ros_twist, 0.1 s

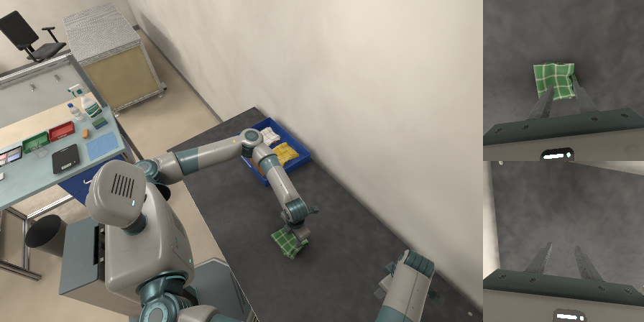R 725 -358 139, 0 0 -100, -98 -18 0, 59. L 538 -49 69, 0 0 -100, 17 -98 0, 49. Base. Camera 308 -421 1150, 12 63 -77, 93 -35 -13

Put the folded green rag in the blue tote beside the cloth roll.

right_twist: {linear: {x: 0.000, y: 0.000, z: 0.000}, angular: {x: 0.00, y: 0.00, z: 0.00}}
right_gripper: {position: 0.059}
left_twist: {linear: {x: -0.014, y: 0.105, z: -0.003}, angular: {x: 0.00, y: 0.00, z: 0.00}}
left_gripper: {position: 0.049}
cmd_vel: {linear: {x: 0.000, y: 0.000}, angular: {z: 0.00}}
